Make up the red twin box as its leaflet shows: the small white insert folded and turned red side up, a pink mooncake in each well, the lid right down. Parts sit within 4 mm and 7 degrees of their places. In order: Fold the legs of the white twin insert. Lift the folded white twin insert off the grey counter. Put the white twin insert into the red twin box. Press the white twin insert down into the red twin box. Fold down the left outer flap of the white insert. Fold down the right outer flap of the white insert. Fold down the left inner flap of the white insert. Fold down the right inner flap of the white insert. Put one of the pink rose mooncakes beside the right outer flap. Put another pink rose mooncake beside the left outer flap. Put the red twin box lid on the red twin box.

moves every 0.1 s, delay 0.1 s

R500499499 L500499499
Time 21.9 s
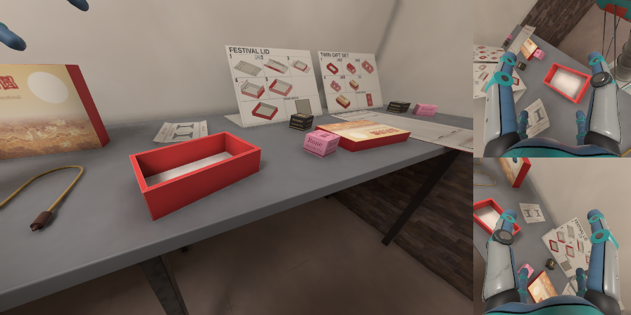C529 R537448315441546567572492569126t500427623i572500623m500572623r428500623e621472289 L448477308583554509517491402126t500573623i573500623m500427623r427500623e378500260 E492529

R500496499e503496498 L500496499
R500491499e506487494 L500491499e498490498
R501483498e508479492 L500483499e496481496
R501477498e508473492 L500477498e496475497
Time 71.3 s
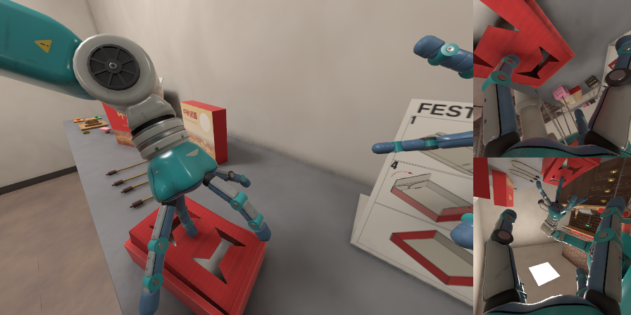C529 R548514286403518518475443422126t500427623i592500612m500573623r408500613e627530215 L495550286547584473548501588126t500597606i568500623m500402606r432500623e405477283 E492529

L500519499
L500514499
L500509499
L500505500
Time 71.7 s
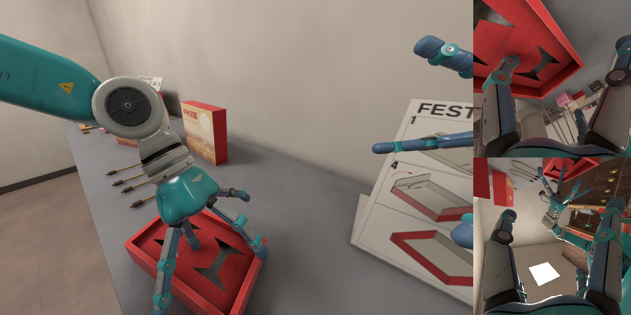C529 R548514286403518518475443422126t500427623i592500612m500573623r408500613e627530215 L495558286547584473548501588126t500597606i568500623m500402606r432500623e406482283 E492529

L500502500
hold
hold
L500493499502500503500i502500500
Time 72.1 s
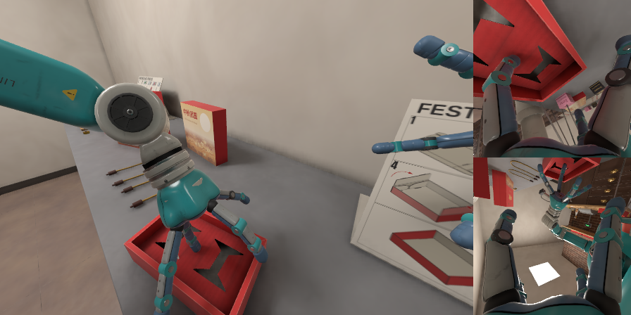C529 R548514286403518518475443422126t500427623i592500612m500573623r408500613e627530215 L495559286547584474548501588126t500597606i567500623m500402606r432500623e406483283 E492529

L500489500504500507500
L496494503506501510500i501500500
L490503505507501513500i499500500
L487506506508500515500
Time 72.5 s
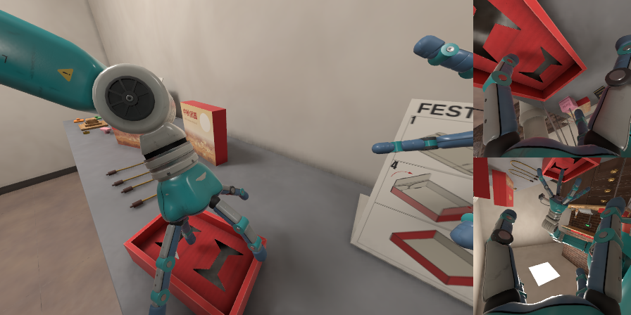C529 R548514286403518518475443422126t500427623i592500612m500573623r408500613e627530215 L493557287537591479548500588126t500597606i569500623m500402606r432500623e410477285 E492529

L487507507509500515500
L488507507509500515500
L488507507508500515500
L488508507508500515500e525489504
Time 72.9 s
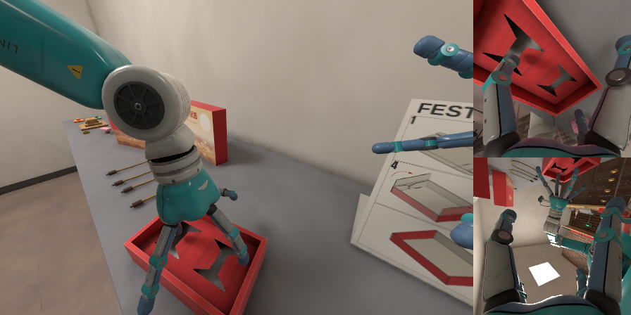C529 R548514286403518518475443422126t500427623i592500612m500573623r408500613e627531215 L487561291516598491548500588126t500597606i568500623m500402606r432500623e418469287 E492529

L488509506508500514500e524491503
L493511504505501508500
L498515500
L500515500
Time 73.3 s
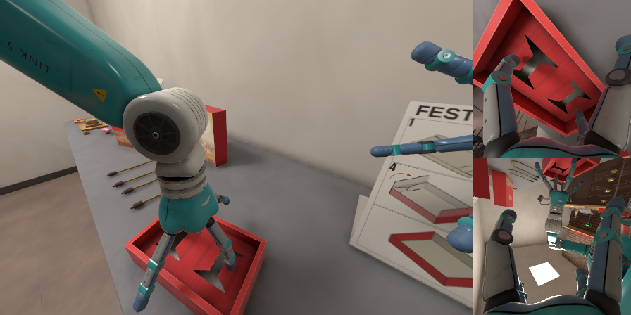C529 R548516286403518518475443422126t500427623i592500612m500573623r408500613e626531214 L483567294500600500549500587126t500597606i568500623m500402606r432500623e426468288 E492529

L500514499
L499510500
L499507500
L501503499
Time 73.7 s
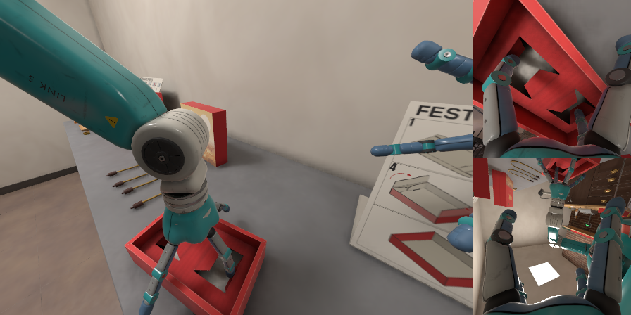C529 R548515286403518518475443422126t500427623i592500612m500573623r408500613e627531214 L483572294500600500549500587126t500597606i568500623m500402606r432500623e427472288 E492529

L502498498
L501485499
L500475500
L499481500
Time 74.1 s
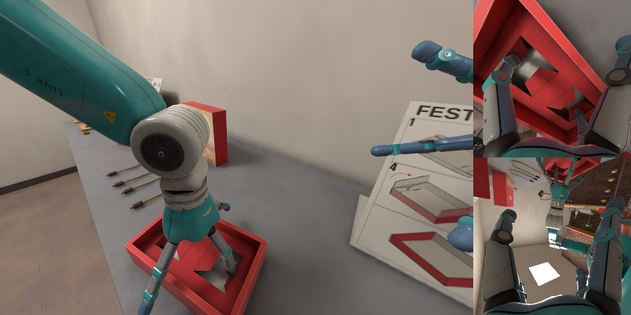C529 R548515286403518518475443422126t500427623i592500612m500573623r408500613e627531214 L483569293501600500549500587126t500597606i568500623m500402606r432500623e427472288 E492529

hold
hold
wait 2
Li493500500r507500500
Li480500503r520500503
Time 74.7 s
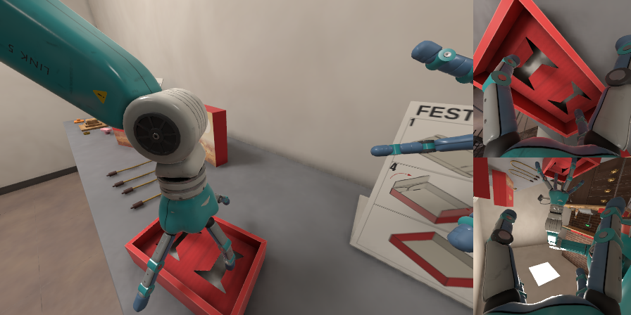C529 R548515286403518518475443422126t500427623i592500612m500573623r408500613e627531214 L483566293500600500549500587126t500597606i568500623m500402606r432500623e426468288 E492529

Li478500503r522500503
Li479500501r521500501
Li479500499r521500499
Li479500498r521500498
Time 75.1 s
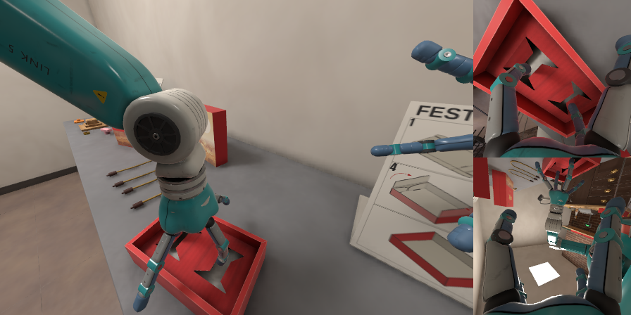C529 R548515286403518518475443422126t500427623i592500612m500573623r408500613e627531214 L483566293500600500549500587126t500597606i550500626m500402606r450500626e426468288 E492529

Li483500498r517500498
hold
hold
L500504499
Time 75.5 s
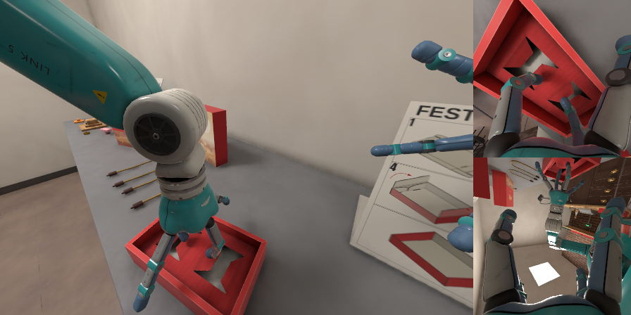C529 R548515286403518518475443422126t500427623i592500612m500573623r408500613e627531214 L483566293500600500549500587126t500597606i527500624m500402606r473500624e426468288 E492529

L500509500
L500512500
L500512500
L500510499
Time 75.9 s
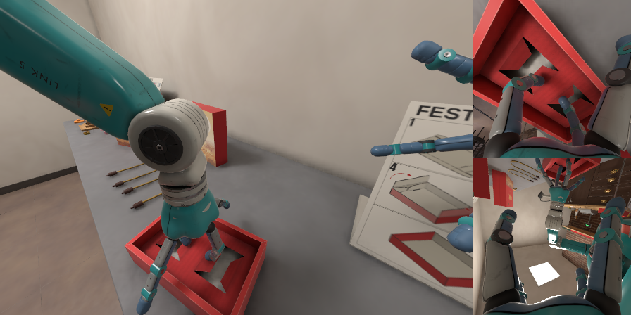C529 R548515286403518518475443422126t500427623i592500612m500573623r408500613e627531214 L483570294500600500549500587126t500597606i525500623m500402606r475500623e427471288 E492529

L500506499
Li500500499r501500499
L500497500
L500486500
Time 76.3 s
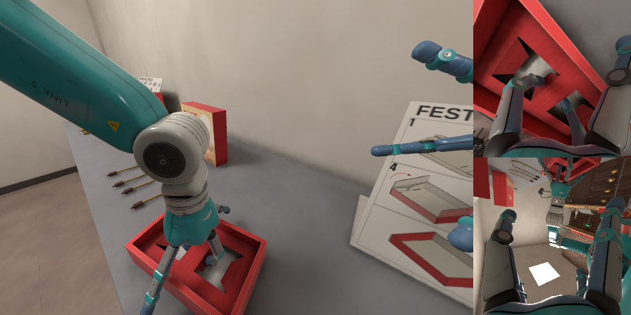C529 R548515286403518518475443422126t500427623i592500612m500573623r408500613e627531214 L483573293500600500549500587126t500597606i525500623m500402606r475500623e427474288 E492529

L500475500i499500500
L500470499e496475499
L500471499
L500481499500500501500r500500501
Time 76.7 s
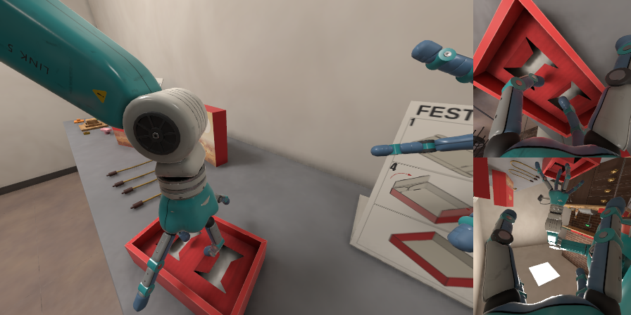C529 R548515286403518518475443422126t500427623i592500612m500573623r408500613e627531214 L483564294501600500549500587126t500597606i525500623m500402606r476500623e426466288 E492529

hold
hold
hold
Li501500500
L500498500t500486512i530500504m500519514r470500503
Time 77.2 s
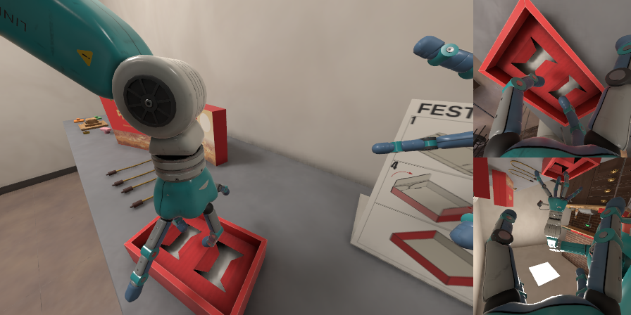C529 R548514286403518518475443422126t500427623i592500612m500573623r408500613e627530215 L483559293500600500549500587126t500597606i524500623m500402606r475500623e426462288 E492529

L499493500t500476517i566500490m500525517r434500490
L498486500501500499500t500477515
L493475500503500499500r459500486
L486465502506499498500i517500490r483500490
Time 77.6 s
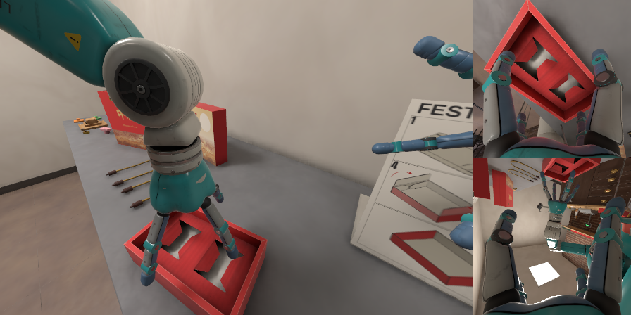C529 R548515286403518518475443422126t500427623i592500612m500573623r408500613e627531214 L482555294501600501549499587126t500575622i581500619m500423622r418500619e424460288 E492529

L479459503508500497500i509500494r492500494
L475456504509500496500i506500496r492500494
L473455504510500495500i505500496m500501500
L473455504511500495500e462467474
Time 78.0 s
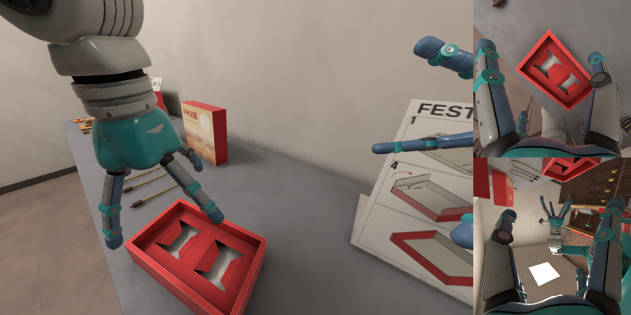C529 R548515286403518518475443422126t500427623i592500612m500573623r408500613e627531215 L473537296506599513548485586126t500573623i594500610m500427623r406500610e412447282 E492529

L473455503511500496500i502500498e462468470
L473455504510500496500r498500498e462474466
L473456504510500496500e461478462
L473456504511500495500e463483459
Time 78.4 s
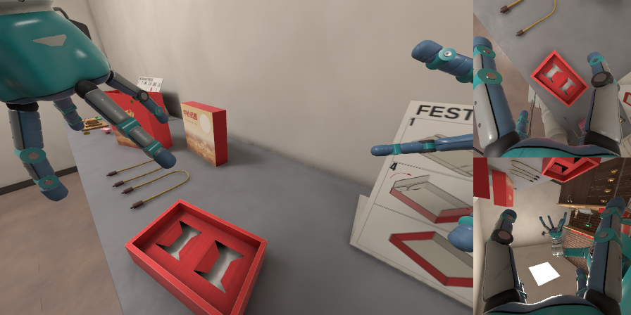C529 R548515286403517518475443422126t500427623i592500612m500573623r408500613e627531214 L461519298513595529547468583126t500572623i596500609m500427623r405500610e395434269 E492529

L473455504511500495500e464487456
L473455504510500496500
L473456504510500496500
L474457504510500496500
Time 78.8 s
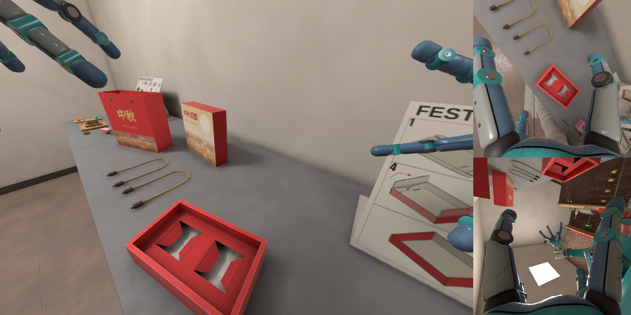C529 R548515286403518518475443422126t500427623i592500612m500573623r408500613e627531214 L450500300519588544544452576126t500572623i596500608m500427623r405500610e379429251 E492529

L478463503509500496500
L482471503507500497500
L489481502504500498500
L495490501502500499500
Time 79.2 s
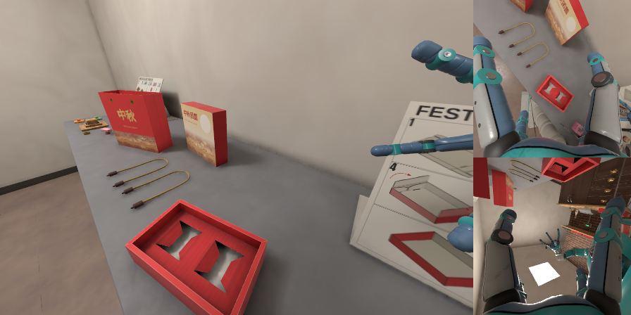C529 R548515286403518518475443422126t500427623i592500612m500573623r408500613e627531214 L441485302524580554541441569126t500572623i596500608m500427623r405500610e369430234 E492529

hold
L500498500
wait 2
B499500500
B494500498
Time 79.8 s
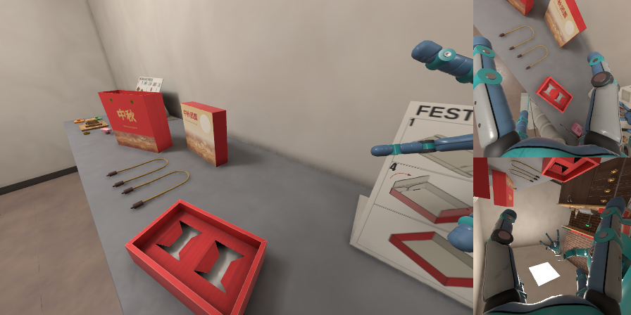C529 R548515286403518518475443422126t500427623i592500612m500573623r408500613e627531214 L440484302524580555541440569126t500572623i596500608m500427623r405500610e368431232 E492529

B483500495
B471500488
B460502478
R501498496 B451503472
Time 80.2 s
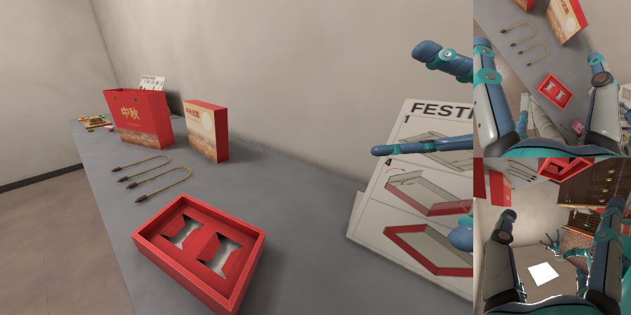C529 R548515286403518518475443422126t500427623i592500612m500573623r408500613e627531213 L440484302524580555541440569126t500572623i596500608m500427623r405500610e369431231 E492529

L501499499 B444503470
B438503469
B436503469
B436502469
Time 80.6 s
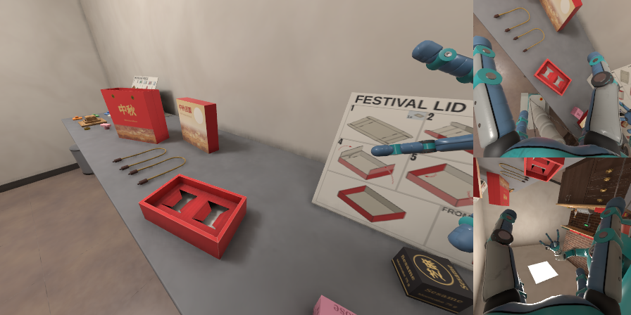C529 R548515286403518518475443422126t500427623i592500612m500573623r408500613e627531214 L440484302524580555541440569126t500572623i596500608m500427623r405500610e369431232 E492529

B439502469
B445502470
B452503474
B462502478
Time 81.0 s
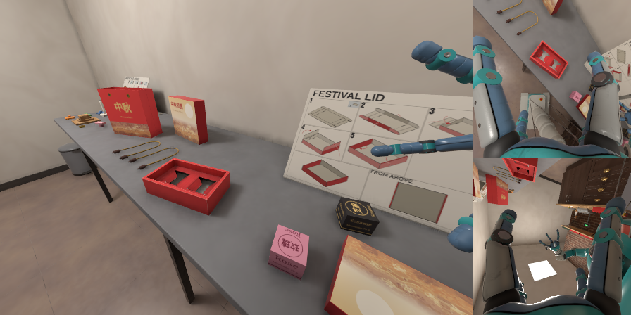C529 R548515286403518518475443421126t500427623i592500612m500573623r408500613e627531211 L440484302524580555541440569126t500572623i596500608m500427623r405500610e369431231 E492529

B475502485
L499500503 B487502489
B491503489
B484504479
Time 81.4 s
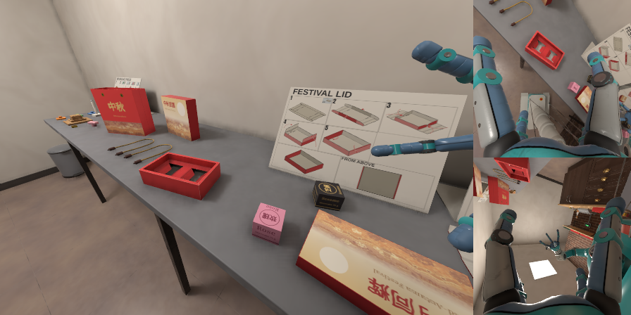C529 R548515286403517519475444421126t500427623i592500612m500573623r408500613e626531215 L440484302524580555541440569126t500572623i596500608m500427623r405500610e368431233 E492529

B472504464
B461503454
B454501444
R501499499 L501499500 B453501436
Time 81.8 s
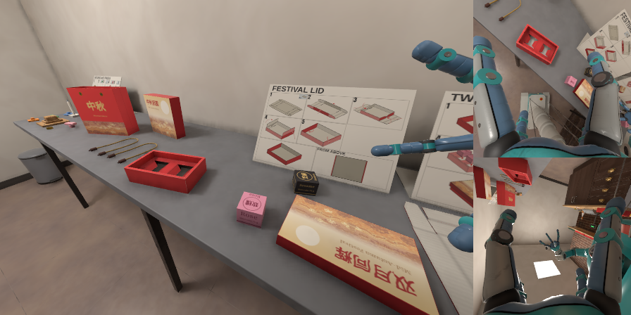C529 R548515286403518518475443422126t500427623i592500612m500573623r408500613e627531214 L440484302524580555541440569126t500572623i596500608m500427623r405500610e368431232 E492529

B455501432
B462501440
R498498499 B473499455
B486499471
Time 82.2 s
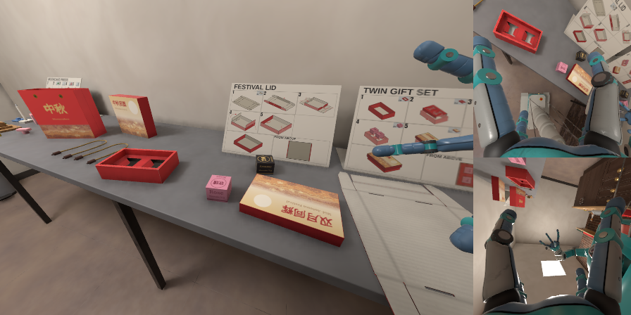C529 R548516286403517518475443422126t500427623i592500612m500573623r408500613e627531210 L441484302524580555541440569126t500572623i596500608m500427623r405500610e369431233 E492529

L500500505
R498500505 L498500504
hold
R500498497
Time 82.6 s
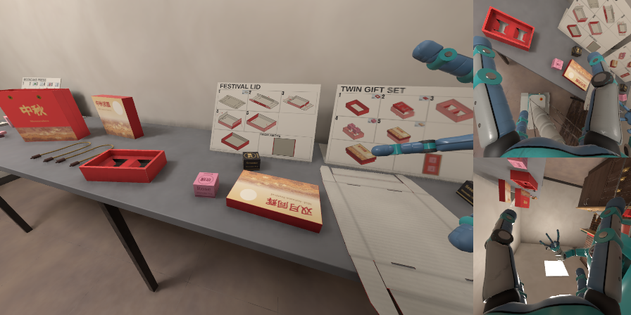C529 R548515286403518518475443422126t500427623i592500612m500573623r408500613e627531214 L440484302524580555541440569126t500572623i596500608m500427623r405500610e369431232 E492529

hold
L500499500
hold
hold
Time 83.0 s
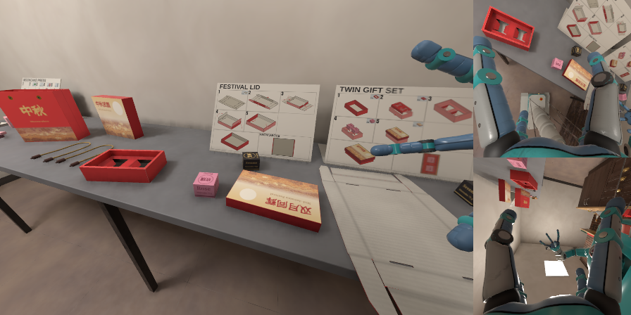C529 R548515286403518518475443422126t500427623i592500612m500573623r408500613e627531214 L440484302524580555541440569126t500572623i596500608m500427623r405500610e368431232 E492529

hold
E499501
E486511
E460532
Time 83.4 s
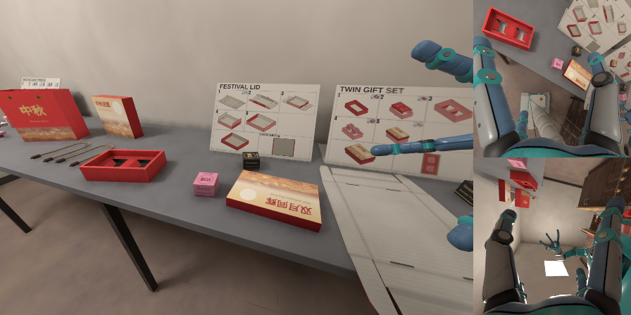C529 R548515286403518518475443421126t500427623i592500612m500573623r408500613e627531215 L440484302524580555541440569126t500572623i596500608m500427623r405500610e368431232 E492529

E434552
E423562
E434552
hold
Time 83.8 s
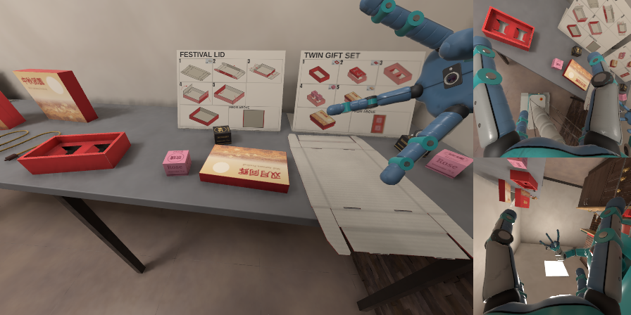C539 R534512296402518497493443418126t500427623i592500612m500573623r408500613e627527244 L425480288512580559524440576126t500572623i596500608m500427623r405500610e371427204 E479539

hold
hold
hold
hold
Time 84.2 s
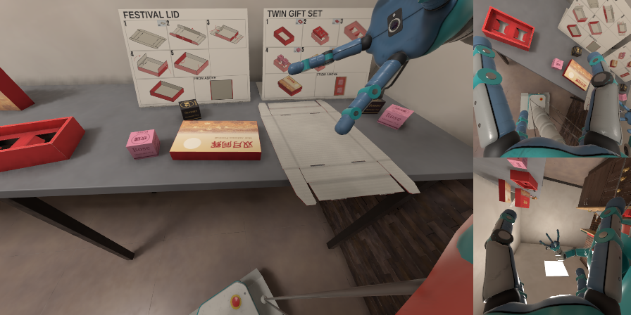C545 R524509302403518483504443418126t500427623i592500612m500573623r408500613e623525262 L418478279503580560514440579126t500572623i596500608m500427623r405500610e375425188 E471546

hold
hold
Ri503500498
Ri498500502r501500501
Ri490500507r509500506
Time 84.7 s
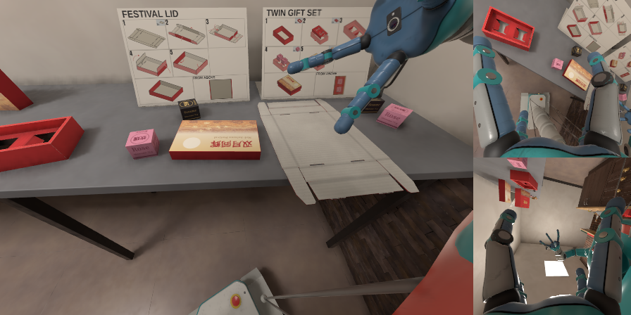C546 R524509302403518483504443418126t500427623i592500612m500573623r408500613e623525262 L418478278503580560514440579126t500572623i596500608m500427623r405500610e375425188 E471546

Ri482500511r516500509
Ri482500510r517500509
hold
hold
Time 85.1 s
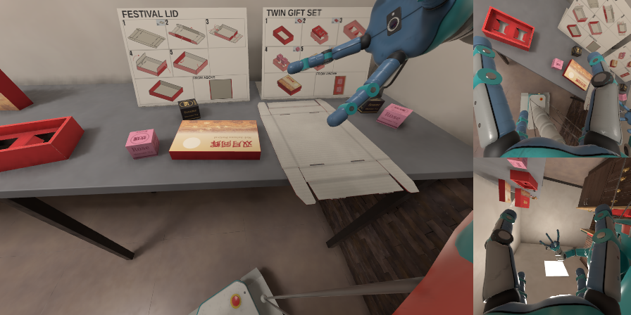C546 R524509302403518483504443418126t500427623i579500621m500573623r422500621e623525262 L418478278503580560514440579126t500572623i596500608m500427623r405500610e375425188 E471546

Rr502500501
Ri499500500
R503500502501499499500t500508500i492500500m500492500r508500500
R510502506502497497500t500512500i488500500m500488500r512500500
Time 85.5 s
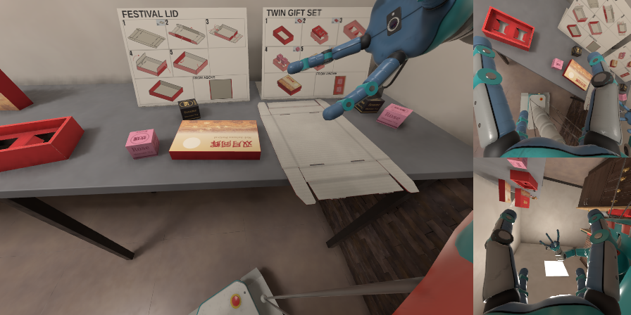C546 R524509302403518483504443418126t500427623i573500623m500573623r427500623e623525262 L418478278503580560514440579126t500572623i596500608m500427623r405500610e375425188 E471546

R520506512505495494500t500512500i489500500r511500500
R531511519508491490500t500509500i490500499m500490499r510500499
R539514524510489488500t500506500i497500500m500497500r504500500
R543514527511488487500t500505500i496500500m500496500r504500500
